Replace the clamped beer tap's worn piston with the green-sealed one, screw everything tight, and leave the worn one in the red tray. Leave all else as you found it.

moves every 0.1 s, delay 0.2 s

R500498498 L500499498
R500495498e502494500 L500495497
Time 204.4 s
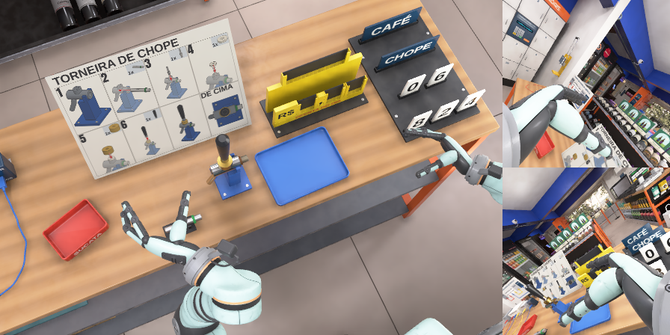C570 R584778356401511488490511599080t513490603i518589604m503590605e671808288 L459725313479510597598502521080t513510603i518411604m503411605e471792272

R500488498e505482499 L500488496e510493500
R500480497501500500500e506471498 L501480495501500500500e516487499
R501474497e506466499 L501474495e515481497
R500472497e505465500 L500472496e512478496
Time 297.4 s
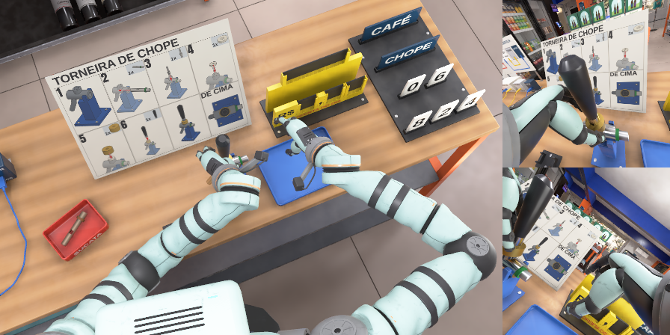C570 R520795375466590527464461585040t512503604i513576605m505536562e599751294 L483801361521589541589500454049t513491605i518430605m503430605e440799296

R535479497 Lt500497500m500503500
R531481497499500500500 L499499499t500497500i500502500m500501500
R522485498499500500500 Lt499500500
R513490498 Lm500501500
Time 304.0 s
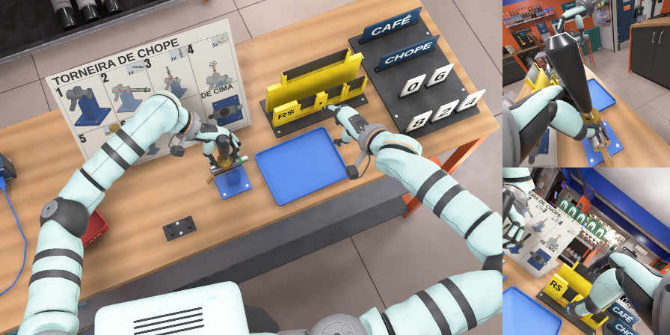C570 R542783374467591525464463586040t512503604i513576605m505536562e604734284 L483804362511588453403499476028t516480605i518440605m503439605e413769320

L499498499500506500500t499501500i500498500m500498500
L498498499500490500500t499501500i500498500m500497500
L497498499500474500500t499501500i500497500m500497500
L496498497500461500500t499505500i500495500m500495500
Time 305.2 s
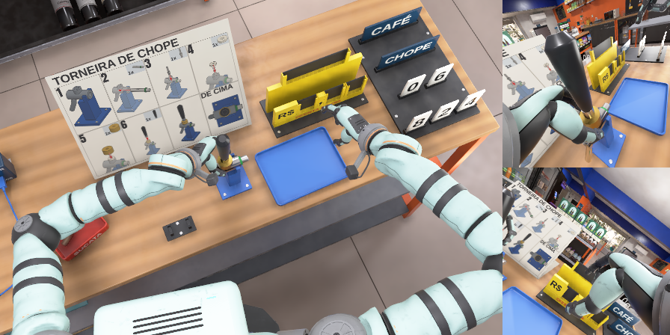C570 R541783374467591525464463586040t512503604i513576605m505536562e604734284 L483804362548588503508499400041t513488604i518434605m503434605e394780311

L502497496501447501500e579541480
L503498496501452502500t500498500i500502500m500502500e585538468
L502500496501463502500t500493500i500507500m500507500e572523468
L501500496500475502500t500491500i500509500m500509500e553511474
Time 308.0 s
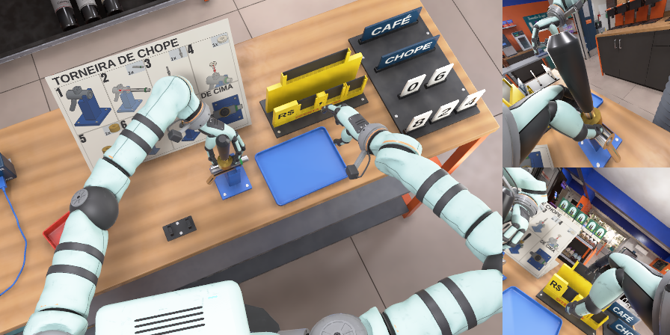C570 R542783374466591525464463586040t512503604i513576605m505536562e603734284 L483804363503588452400500493032t516483605i518439605m504439605e421765321

L496498497500462500500t500502500i500497500m500497500
L495499496500452500500t500502500
L496499495500446500500t499502500i500498500
L497499495500445499500m500499500e463506485
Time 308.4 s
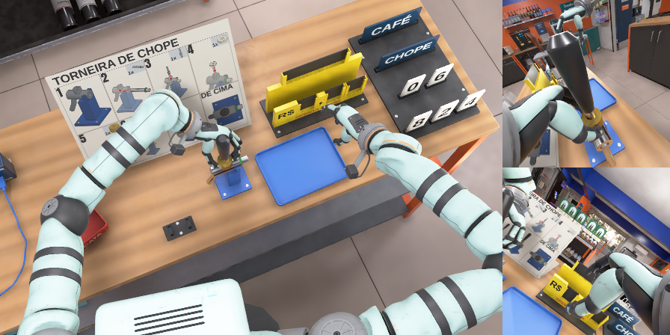C570 R541783374467591525464463586040t512503604i513576605m505536562e604734284 L482804363525588461417499444037t515485604i518436605m504435605e400773317

L499499494501446499500t498501500e483511489
L500499494501446499500i500499500e504517493
L500498496501444499500e524522497
L500498497501443500500
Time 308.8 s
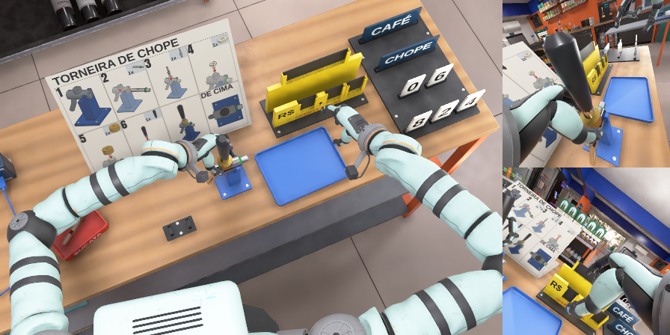C570 R541783374467591525464463586040t512503604i513576605m505536562e604734284 L483804361546588492485499401039t513487604i518435605m504435605e391778312

L501499497501442500500
L502498497501446501500t500501500m500499500e578541481
L502498497501451502500t500499500i500501500m500500501
L502499496500462502500t500493500i500507500m500506500e574525467
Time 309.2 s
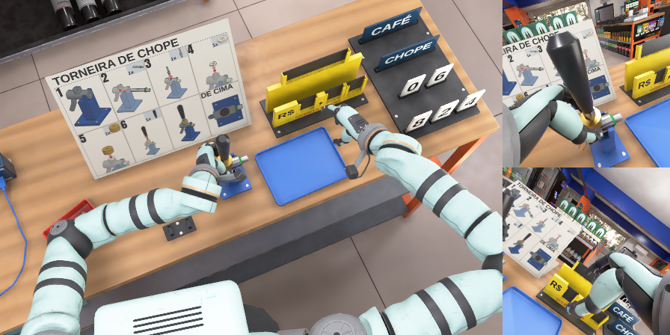C570 R541783374467591525464464586040t512503604i513576605m505536562e604734284 L483803362538587530563499423040t513487604i518434605m504434605e415791308

L501499496500474502500t500489500i500511500m500511500e556513472
L499501497500491502500t500496500i500502500m500501500
L498501498500507502500t500492499i500503499m500500499
L497500500500523501500t501488497i499507498m500502498
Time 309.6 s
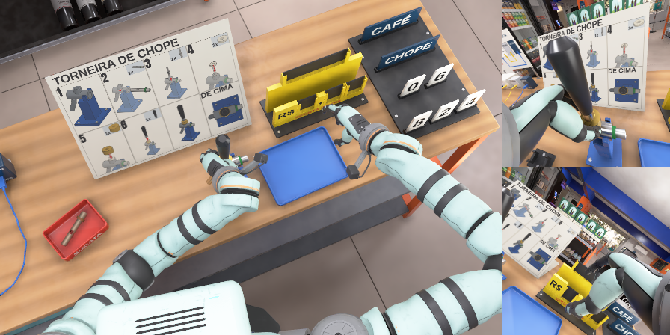C570 R542783374466591525464463586040t512503604i513576605m505536562e603734284 L483803362524588542588499452030t513482604i518439606m504439606e436799297

L497500501500537501500e437484528
L496500502499547501500t500487497i500509498m500504499
L496500502498554501500m500504500
L496499502499558500500
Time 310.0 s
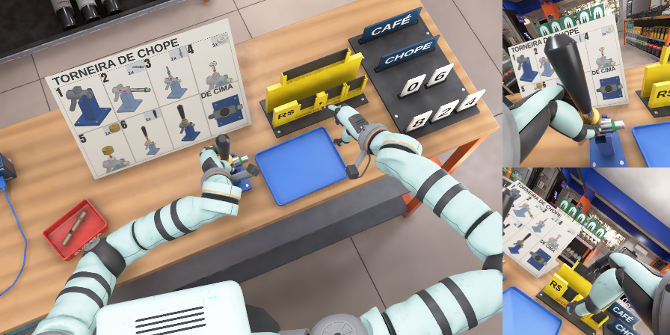C570 R542783374466591525464463586040t512503604i513576605m505536562e604734284 L483804362540588526555501416028t515480604i518440605m504439604e413793307

L497499502499559500500t497488498
L498499503499558500500
L498499504499557499500t496490498m500505499
L499498504500556498500
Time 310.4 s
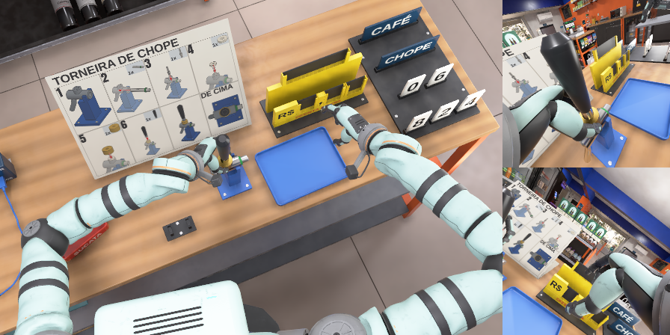C570 R541783374467591525464463586040t512503604i513576605m505536562e604734284 L483804362544589486471499404028t515479604i518440605m504438605e392779311

L500498504500556498500
L501498504500554498500
L502498503500550499500i499507499m500504499
L502498501500538499500t498495499i499503500m500501500
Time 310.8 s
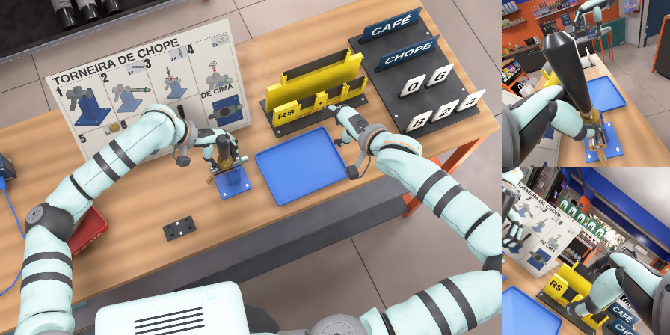C570 R542783374467591525464463586040t512503604i513576605m505536562e604734284 L483804362520588457410499457028t515480605i519440605m503439605e404772318

L501498500500526499500t499500500i500499500m500499500
L499498500500510500500t499501500m500498500
L498498499500493500500t499501500i500498500m500498500
L497498498501477500500t499501500i500498500m500497500
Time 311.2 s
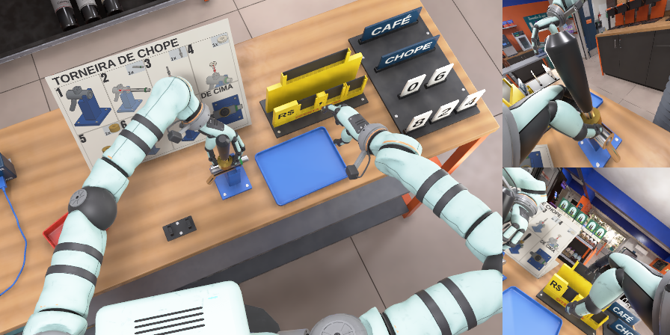C570 R542783374466591525464463586040t512503604i513576605m505536562e603734284 L483804363503588452400500494031t515482605i518439605m503438605e422765321

L496498497501463500500t500503500i500496500m500496500
L496498496500453500500i500496500
L496498495500447499500t500504500i500498500e450513482
L497499495500445499500t499503500e463509484
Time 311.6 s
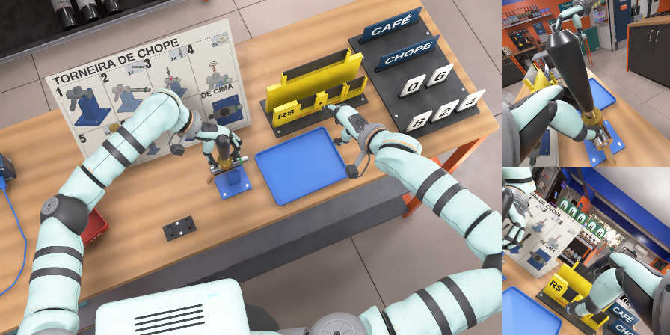C570 R541783374467591525464464586040t512503604i513576605m505536562e604734284 L482804363524589460416498445037t515485605i518435605m503435605e400772317

L499499494500446499500t498502500e482510489
L500499494501446499500i499500500e502516493
L500498496501445499500
L501498497501443500500
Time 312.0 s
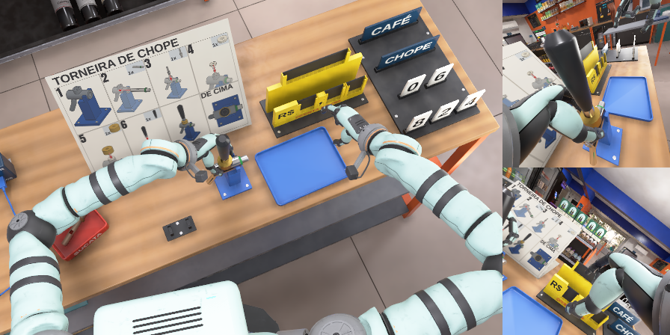C570 R541783374467591525464463586040t512503604i513576605m505536562e604734284 L482804362546588491483499401041t513488605i518435605m503434605e391777312

L502498497501442501500i500499500
L502497496501446501500e577541482
L502498497501451501500t500499500i500501500e585542468
L502499496500460502500t500493500i500506500m500506500
